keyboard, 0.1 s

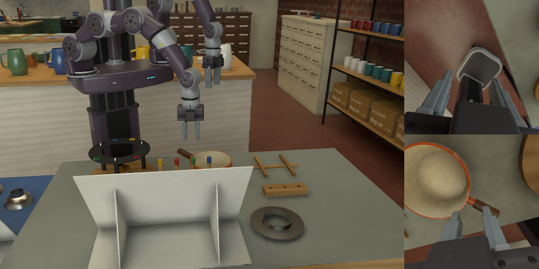R -44 488 1154, 0 100 1, -100 0 2, 34. L 44 355 1435, 0 100 1, -53 0 -85, 60. Base. Camera 645, 0 38 92, 100 1 0

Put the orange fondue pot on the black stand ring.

R> a1 f8 s9
